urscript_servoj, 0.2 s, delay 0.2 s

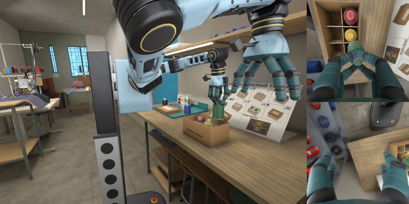R joints 30 114 -11 111 -63 101 104, 335 -442 295, 0 0 -100, 0 100 0, 112, tips 19 -66 131, 19 66 131, -19 66 131, -19 -66 131. L joints 102 -12 -89 65 -85 94 91, 448 -132 200, 11 4 -99, 96 24 12, 0, tips 19 4 130, 19 -5 131, -19 -5 130, -19 5 131. Torso joints 670. Base. Camera -2 -739 354, 19 96 -20, 98 -20 -5
servoj([0.5290, 1.9910, -0.1950, 1.9289, -1.0962, 1.7704, 1.8234]) # right
rq_move(0) # right
set_thumb([0.019, -0.066, 0.131]) # right
set_index([0.019, 0.066, 0.131]) # right
set_middle([-0.019, 0.066, 0.131]) # right
set_ring([-0.019, -0.066, 0.131]) # right
servoj([1.7888, -0.2126, -1.5571, 1.1260, -1.4871, 1.6465, 1.5875]) # left
rq_move(255) # left
set_thumb([0.019, 0.004, 0.130]) # left
set_index([0.019, -0.005, 0.131]) # left
set_middle([-0.019, -0.005, 0.130]) # left
set_ring([-0.019, 0.005, 0.131]) # left
set_torso([0.670])
set_base([0.000, 0.000, 0.0000])

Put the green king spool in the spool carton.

servoj([0.5281, 1.9904, -0.1934, 1.9291, -1.0950, 1.7701, 1.8246]) # right
servoj([1.7931, -0.2985, -1.5538, 1.0429, -1.4898, 1.6384, 1.5903]) # left
set_thumb([0.019, -0.020, 0.114]) # left
set_index([0.019, 0.032, 0.102]) # left
set_middle([-0.019, 0.030, 0.102]) # left
set_ring([-0.019, -0.031, 0.103]) # left
set_base([0.000, 0.000, -0.0001])
